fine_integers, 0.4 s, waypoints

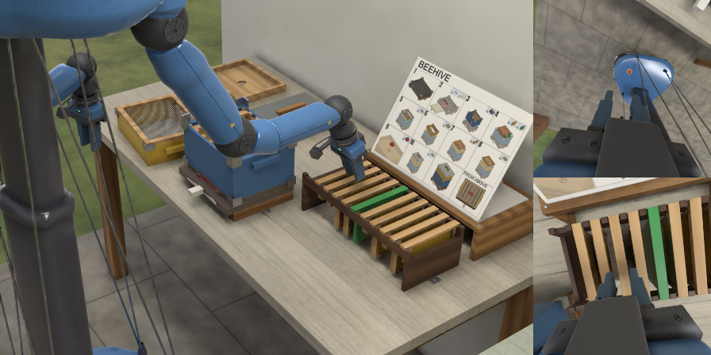R 635 -333 174, 32 -9 -94, -27 -96 0, 28. L 216 227 237, 0 1 -100, 0 -100 -1, 32. Base. Camera -972 -1356 1381, 65 53 -54, 64 -77 1
63519,-33347,17364,30238,-4126,5224,2795,21573,22711,23680,-31349,19,-71,3180,0,0,0

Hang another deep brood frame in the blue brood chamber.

63566,-33379,12505,30234,-4133,5219,2795,21603,22676,23684,-31348,19,-67,3180,1,8,2
